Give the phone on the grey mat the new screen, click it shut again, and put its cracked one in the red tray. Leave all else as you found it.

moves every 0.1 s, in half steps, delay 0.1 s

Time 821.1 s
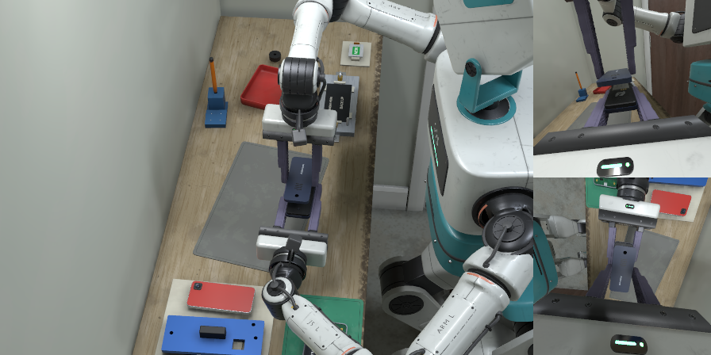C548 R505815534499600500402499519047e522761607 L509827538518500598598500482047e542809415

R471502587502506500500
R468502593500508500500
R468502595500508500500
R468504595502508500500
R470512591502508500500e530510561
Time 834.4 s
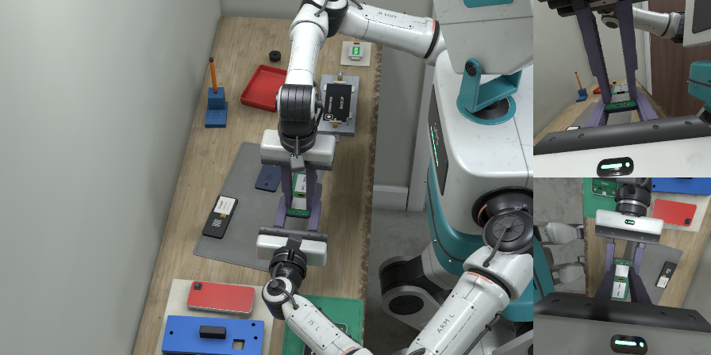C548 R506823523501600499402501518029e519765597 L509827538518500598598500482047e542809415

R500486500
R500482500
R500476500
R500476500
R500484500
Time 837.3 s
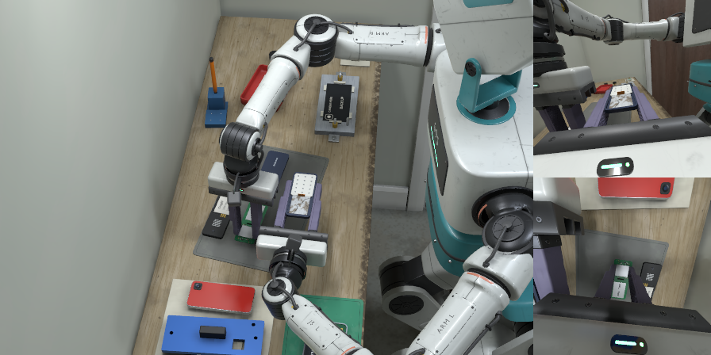C548 R479853530499600500404499530029e516782595 L509827538518500598598500482047e542809414

R500502500
hold
hold
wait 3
R500478500
R500454500
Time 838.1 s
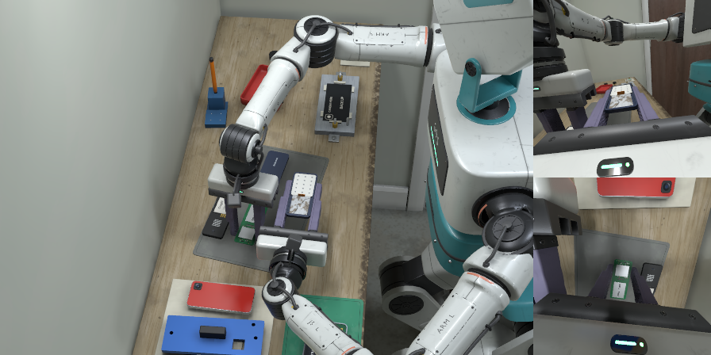C548 R479854530499600500404500530042e516782595 L509827538518500598598500482047e542809414

R500428500
R500412500
R502402500e508444492
R504402499
R516412498
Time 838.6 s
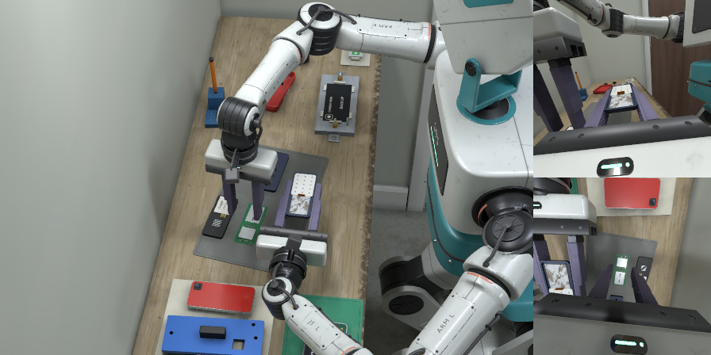C548 R479834530499600500404500530042e517772595 L509827538518500598598500482047e542809415

R533426499500496500508
R557448499500492500500
R577472497500490500500
R588490498502490500500
R590500498502490498500
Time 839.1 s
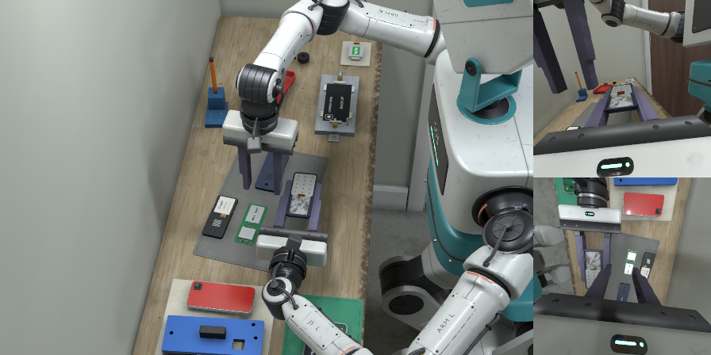C548 R491817529499600500403499525050e520763598 L509827538518500598598500482047e542808415

R571508498500492498500
R547512498500494498500
R522512499
R508510498
hold
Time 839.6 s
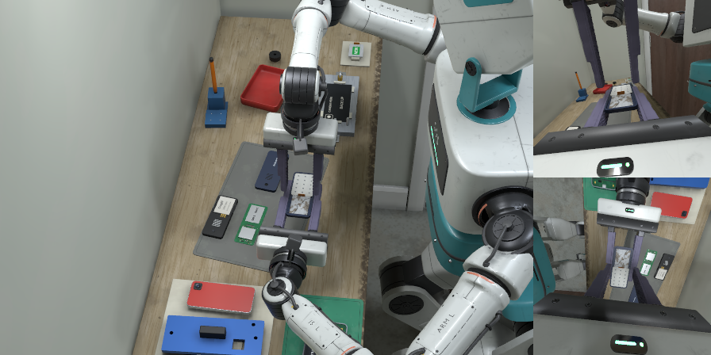C548 R507819529499600500402499519050e521762602 L509827538518500598598500482047e542808415

R500504500
hold
hold
R500508500500498498475
R500518500
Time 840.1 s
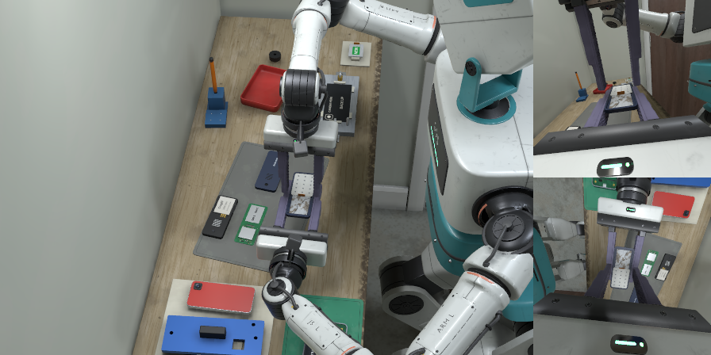C548 R507820529499600500402499519050e521763602 L509827538518500598598500482047e542808415

R500518500
R502512500
R500506500
hold
hold
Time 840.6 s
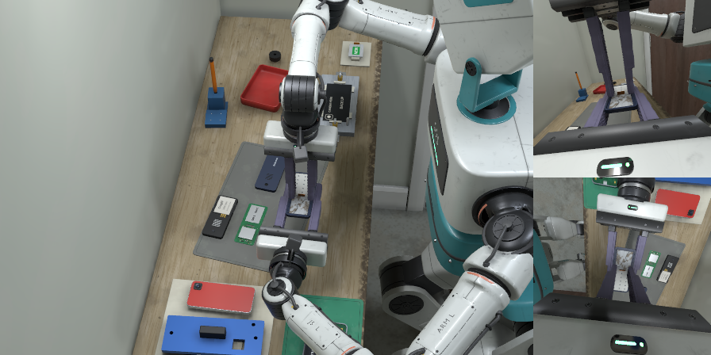C548 R507823529500600500402500518025e520765602 L509827538518500598598500482047e542808415

R500500500500500500486
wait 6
R500500500500500500497
hold
hold
R500496500
R500492500
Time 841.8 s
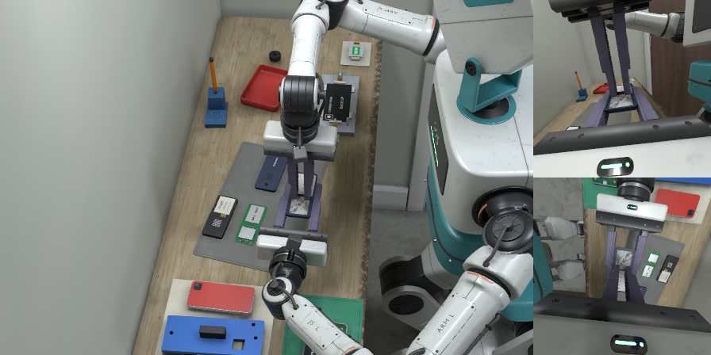C548 R507823529500600500402500518013e520765602 L509827538518500598598500482047e542808415

R500486500
R500482500
R502478500
R502476500
R500484500
